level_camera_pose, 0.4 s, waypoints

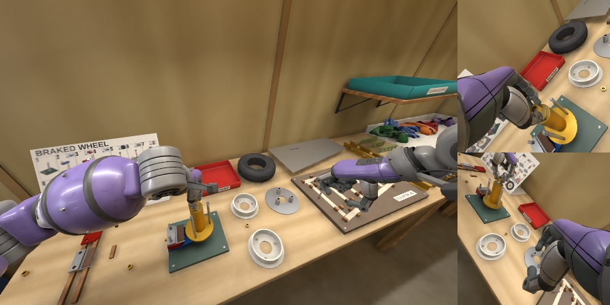R 270 305 254, 0 100 0, -69 0 72, 20, tips 17 23 106, 17 71 107, 6 43 74, -10 40 66. L -97 358 299, -3 100 0, -2 0 -100, 13, tips 14 -31 124, 23 -57 125, 6 -59 125, -11 -43 56. Base. Head 1 33. Camera 1373, 0 54 84, 100 0 0
R568576314500600500431500572020t500500500i500500500m500500500r500500500 L476590325497600500498500400013t500500500i500500500m500500500r500500500 B500500500 E500500

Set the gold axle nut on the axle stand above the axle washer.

Rr500500499 L476591325497600500498500400000t499491497i499503499m500506497 E501499
